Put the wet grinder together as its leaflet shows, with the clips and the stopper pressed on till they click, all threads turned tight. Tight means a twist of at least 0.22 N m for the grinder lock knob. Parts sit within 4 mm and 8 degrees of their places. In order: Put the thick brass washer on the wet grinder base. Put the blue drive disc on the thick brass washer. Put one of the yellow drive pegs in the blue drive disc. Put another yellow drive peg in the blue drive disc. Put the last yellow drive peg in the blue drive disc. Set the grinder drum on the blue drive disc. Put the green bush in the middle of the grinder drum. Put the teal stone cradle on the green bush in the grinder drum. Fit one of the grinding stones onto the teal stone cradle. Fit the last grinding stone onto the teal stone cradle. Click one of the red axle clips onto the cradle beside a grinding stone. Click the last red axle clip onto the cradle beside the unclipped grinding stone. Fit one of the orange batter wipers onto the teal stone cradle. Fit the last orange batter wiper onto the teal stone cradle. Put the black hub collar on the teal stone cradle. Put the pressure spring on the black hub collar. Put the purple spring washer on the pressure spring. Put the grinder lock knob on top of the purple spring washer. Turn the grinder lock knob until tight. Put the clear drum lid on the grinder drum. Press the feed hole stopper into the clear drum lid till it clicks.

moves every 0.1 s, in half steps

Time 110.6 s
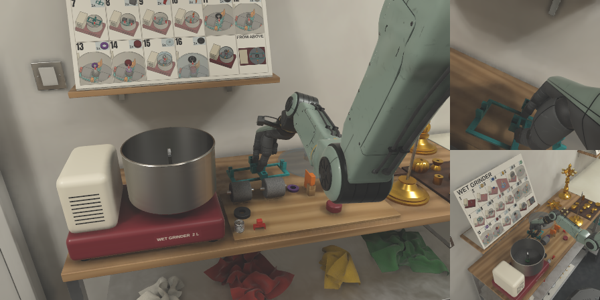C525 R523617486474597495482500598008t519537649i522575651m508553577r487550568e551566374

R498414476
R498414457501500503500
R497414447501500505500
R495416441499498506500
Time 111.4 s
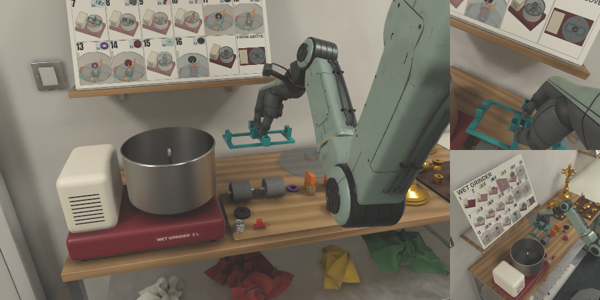C525 R521579465469595498482497598008t519537649i522575651m508554576r487552568e552570363

R472424441498490503500
R452434443497482501500
R431450452497476498500
R415466459497470498500
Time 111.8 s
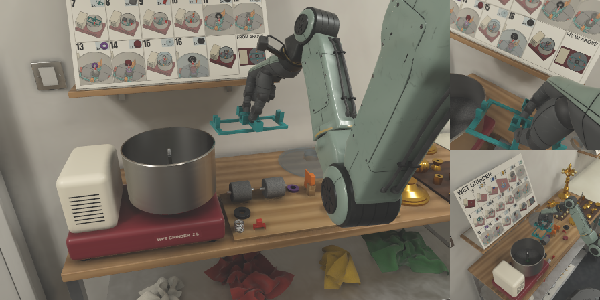C525 R511564453469595494471497596008t519537649i522575651m508554576r487552568e549569365

R404482466498470496500
R399494470498476496500
R399500470498486496500t504518494r500500499
R400504468499500497500
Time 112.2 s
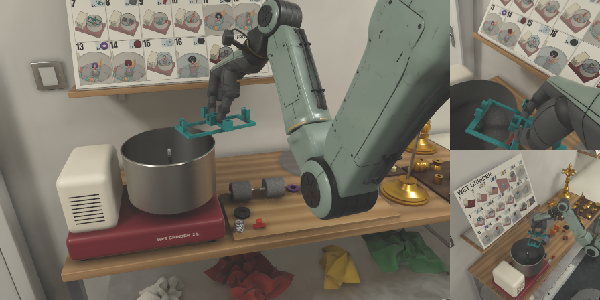C525 R490562445475596487455500589008t520537649i522575651m508554576r487552568e541568368

R402506469501516498500
R411508470502526497500
R425510474501532498500
R439510477503532499500
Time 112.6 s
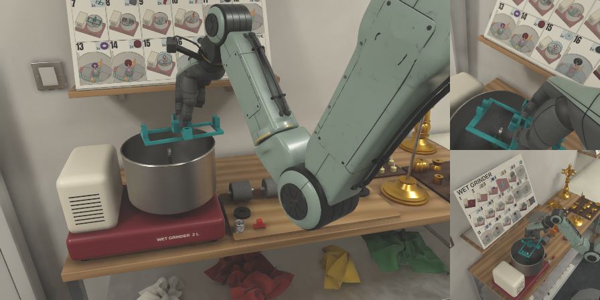C525 R470564439475597492472500596008t521537648i522575651m508554576r487552567e532568362

R455508485503524499500
R471504490500516500500
R487502495
hold
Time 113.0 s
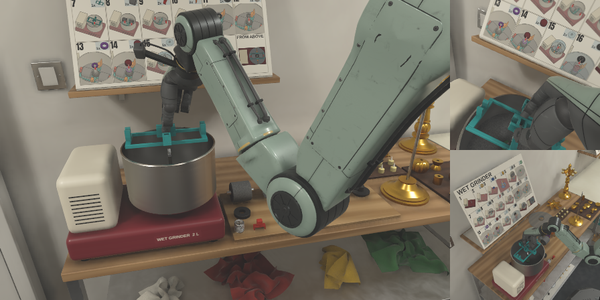C525 R463566436475597496485500599008t521537648i522575651m508554576r487552567e528568360

hold
R502506501503498499500
R502516501505498499500
R503526499
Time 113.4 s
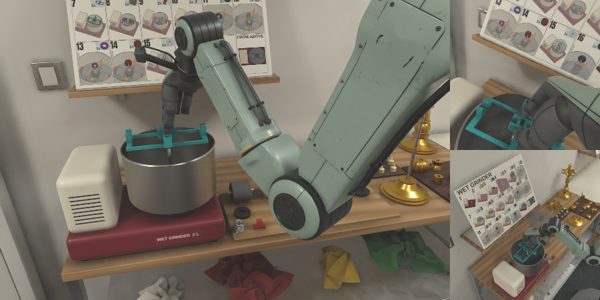C525 R463568437475597498484498599008t521537648i522575651m508554576r487552567e530568358

R501532498
R500536500
R500542500
R500546500
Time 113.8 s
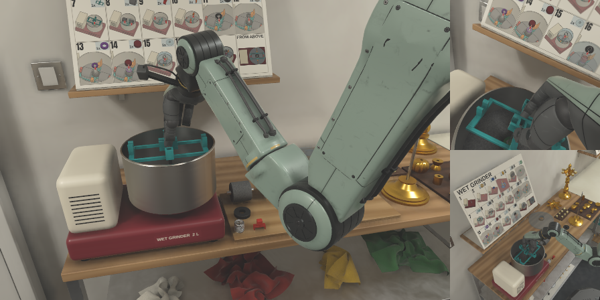C525 R463576437475597498483498599008t521537648i522575651m508554576r487552567e533570354

R501550498
R501552498
R500554500
R500550500
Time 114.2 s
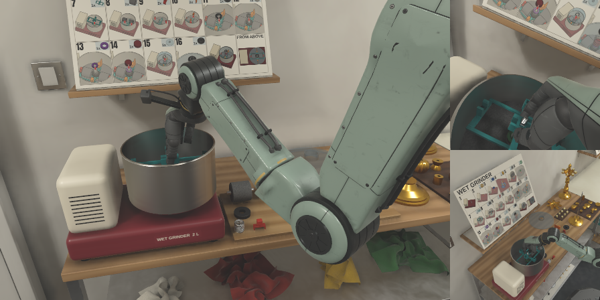C525 R463588437475597498483498599008t521537648i522575651m508554576r487552567e537572350

R500546500
R500536500
R501524498
R501512498
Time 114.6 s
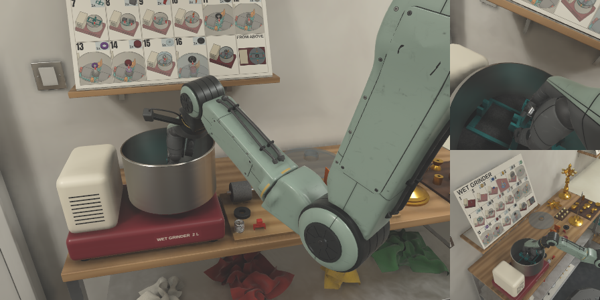C525 R463596437475597498484498599008t521537648i522575651m508554576r487552567e539573347

R500504500
hold
hold
R500502500500498500500
Rt501514496i501485495
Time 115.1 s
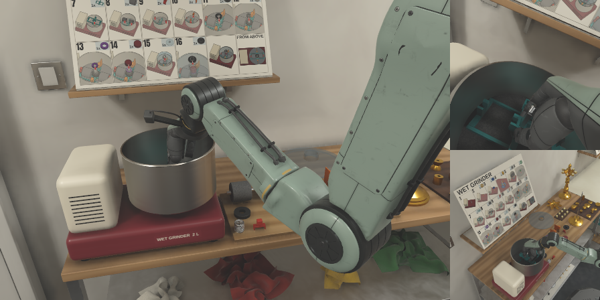C525 R463596437475597498483498598008t521537648i522575651m508554576r487552567e539573347

Rt500505499i500495499
Rt500499500i501500500
Ri501501500
Rt500499500
Rt500499500i500501500
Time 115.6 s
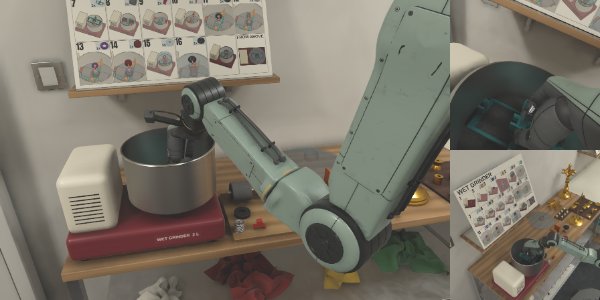C525 R463596437475597498483498598011t521535648i522577651m508554576r487552567e539573347

Rt500497500i500503500
Rt500492500i499508499m500499504r500499504
Rt499491500i498506499m500499508r500497507
Rt498491500m500498509r500497508
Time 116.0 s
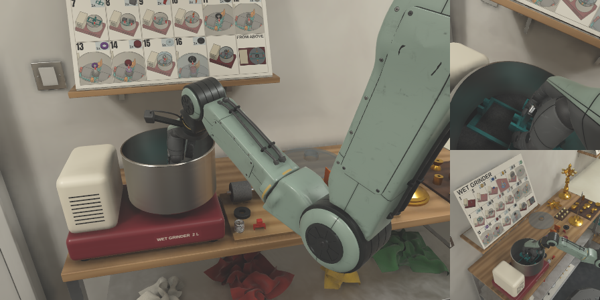C525 R463596437475597498483498598020t521529648i521583650m508552582r487549572e539573347

R500498500i498501500m500500507r500498507
R500476500t498499501i499500500m500501506r500500506
R503452502t500507500i500495499m500501503r500500503
R525436505500500504500t501514498i502488498m500500499r500501498
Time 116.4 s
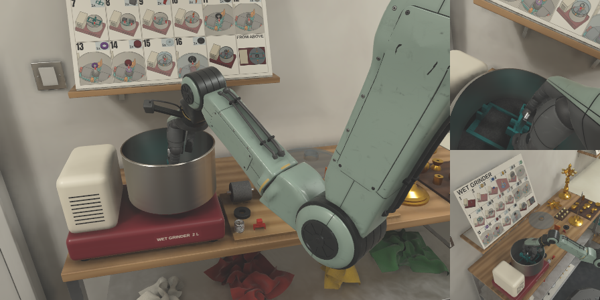C525 R464589437475597498483497598018t519530649i520581650m508552588r487548579e538572349

R549430508499500506500t500501500i500499500m500500501r500500501
R568430515t500497501
R576434525501502498500i499506501
R579442531503502488500
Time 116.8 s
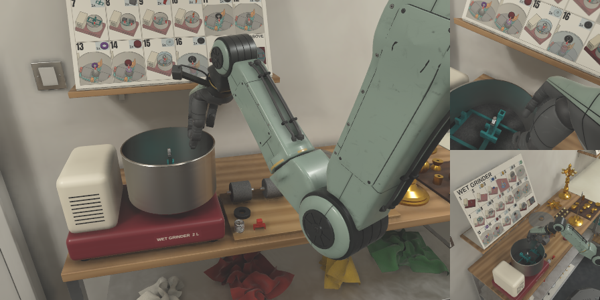C525 R480574441474596499484497599018t520530649i520582650m508552589r487548580e540572352

R579454536502500478500
R572482536503498476500
R560514531504498477500
R543554521503500483500
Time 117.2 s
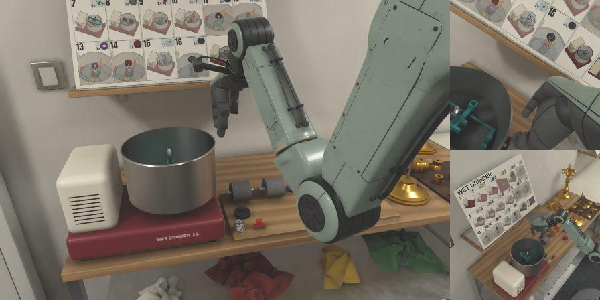C525 R495573448490599501482497598019t520529649i520582650m508552589r487549580e540570358

R526580511502500489500
R511576504
R502558501
R500532500
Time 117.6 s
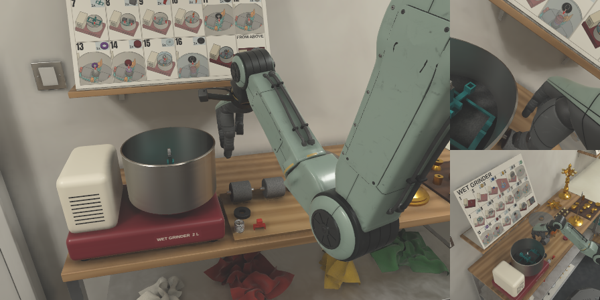C525 R497588449493600501482497598019t520529649i520582650m508552589r487549580e543573351

R500510500
hold
hold
hold
Rt500496501i500507502m500500505
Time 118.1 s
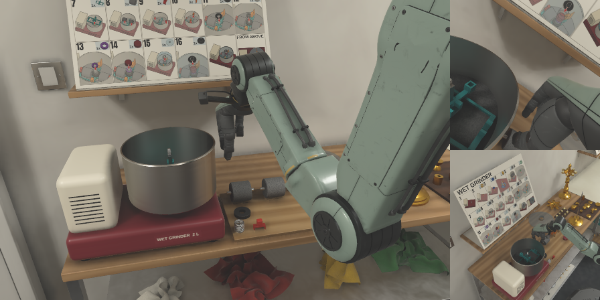C525 R497588449493600502482497598019t520529649i520583650m508552589r487549580e544573351

Rt499483502i502519503m499504524
Rt500473501i506528501m497529549
Rt500465498i506533498m499564552
Rt501474497i507523497m500560533
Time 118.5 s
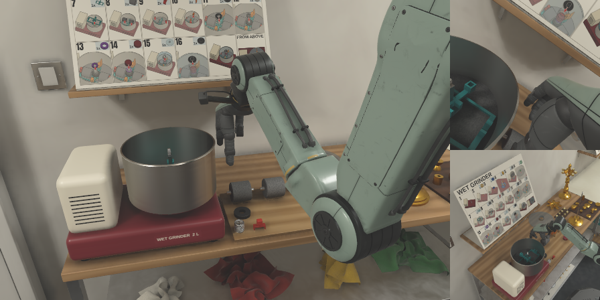C525 R497588449493600502482497598092t519496650i526618651m505596648r487549580e544573351

Rt500485497i506512498m503541510
Ri504504499m502518500
hold
R504502500t500503501i500498501m500499499
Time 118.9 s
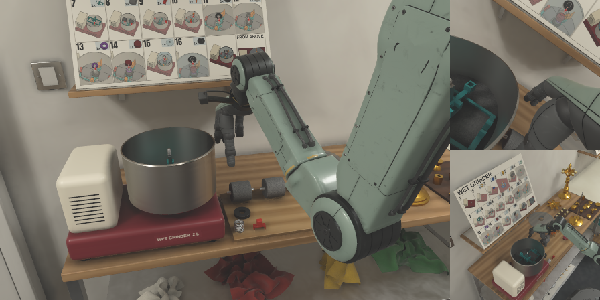C525 R497588449493600502482497598115t519487648i531623650m508624650r487549580e544573351

R519512507500500496500t500506501i500497500m500493500
R536526514501500494500t500509501i500494500m500490500
R555540521502500492500t500510500i500491500m500490500
R569548525502500489500t500511500i500490500m500489500
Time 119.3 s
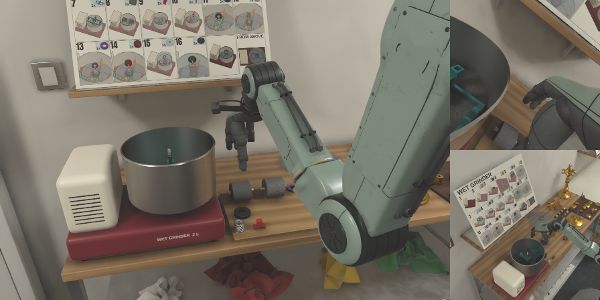C525 R507595453498600503482497598095t520499649i530614650m508612650r487549580e546573349

R574550528503500488500t500511500i500490500m500489500
R574552528503500488500t500511500i500490500m500495500
R572552527504500489500t500504500i500492500m500495500
R569550525504502489500t500503500i500497500m500496500
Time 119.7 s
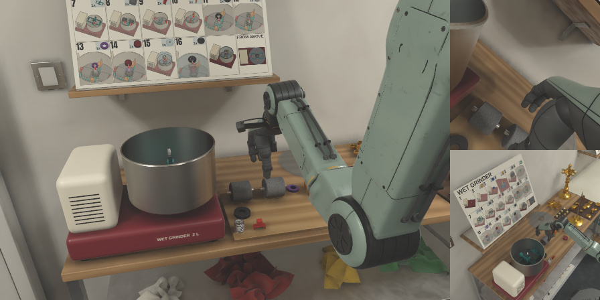C525 R524607459507600504482497598074t520509649i530602650m508603650r487549580e549574348

R556538519503502490500t500499500i500501500m500499500
R538526514502500492500t500505500i500499500m500498500r500500499
R518512506t499500500i500500499r500499500
R503504502t500501500r500499500
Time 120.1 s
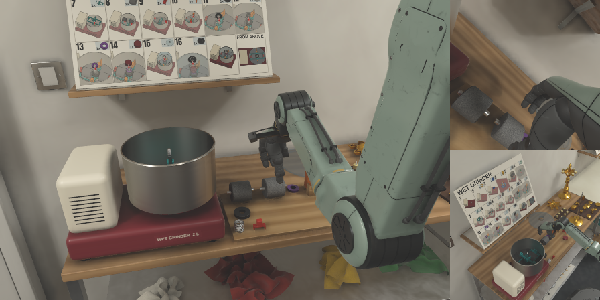C525 R532612462511599505482497598071t519511649i530602650m508601650r487548579e550574347

Rt500508500i500497500m500495499r500500499
Rt500501500i500499501m501500500r500501500
R500500500i500499500
R500514500m500502500r500500501
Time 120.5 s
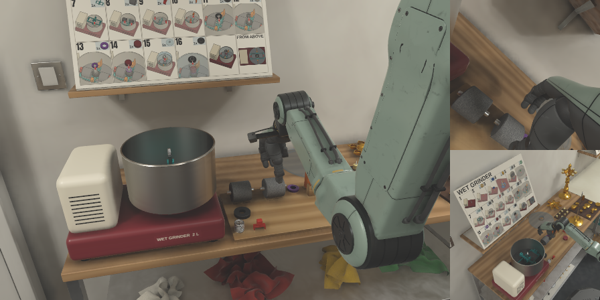C525 R531612462511599506482496598068t519513649i530600650m509600650r487549579e550574347

R500530500
R500534500
R500532500
R500530500
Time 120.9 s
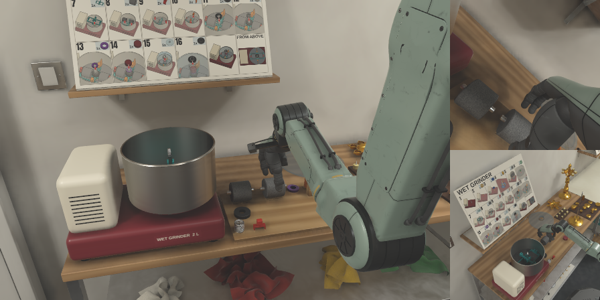C525 R531620462511599505482497598069t519512649i530600650m508600650r487548580e550574346

R501530498
R501528498
R500524500
R500514500
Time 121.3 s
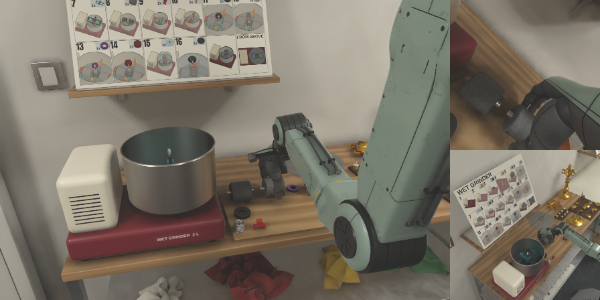C525 R531625462511599505482497598069t519512649i530600650m508600650r487548580e550574346

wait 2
Rt500501500i500498500m500498500
Rt500505500i500495500m500495500
Ri500495500
Rt500504500i500495500m500495500
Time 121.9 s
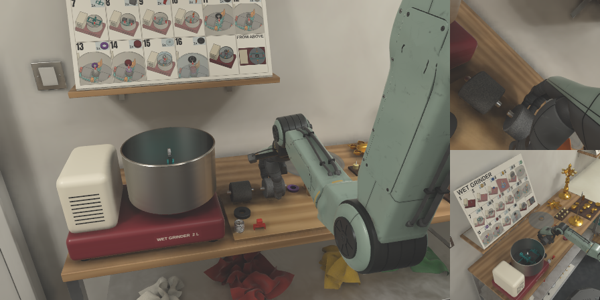C525 R531625462511599506482497598061t519516649i530596650m508596650r487548580e550574346

Rt500504500i500495500m500495500
Rt500504500i500495500m500495500
Rt500504500i500495500m501500500
Rt500505499i500498500m500498499
